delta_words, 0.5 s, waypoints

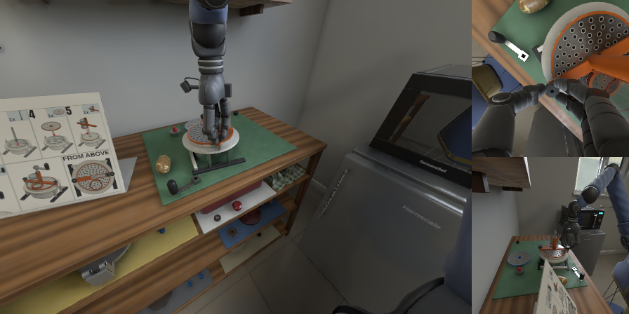R -61 245 434, -1 100 0, 22 0 98, 14, tips 0 -19 176, 15 15 177, -15 20 178. Base. Camera 388, 0 61 80, 100 0 0

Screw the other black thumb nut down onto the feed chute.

R left 1 away 3 cw 47 close 14t500521491i500487495m500480493 B500500500
